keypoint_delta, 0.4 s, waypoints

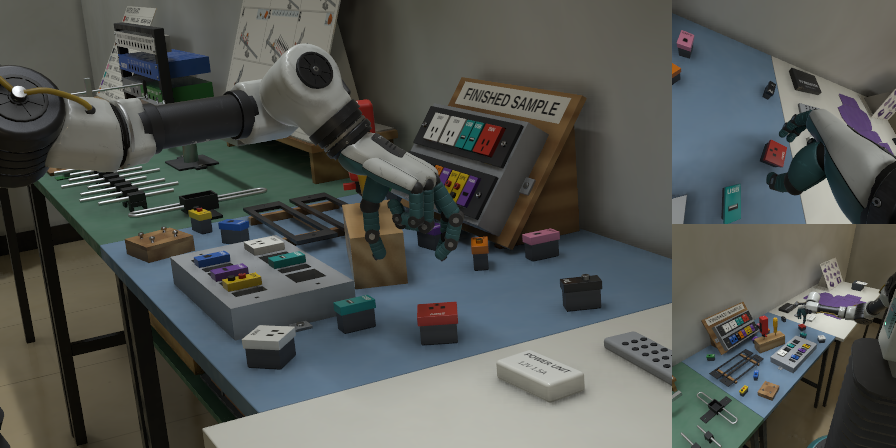R 48 352 1225, -1 100 -1, 98 1 -20, 56, tips 15 11 124, 24 82 126, 6 83 126, -10 40 66, -21 39 60. Base. Camera 455, -3 25 97, 99 10 0

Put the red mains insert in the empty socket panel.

R521546472495500492507499510t500500500i500500500m500500500r500500499l500500500 B500500500
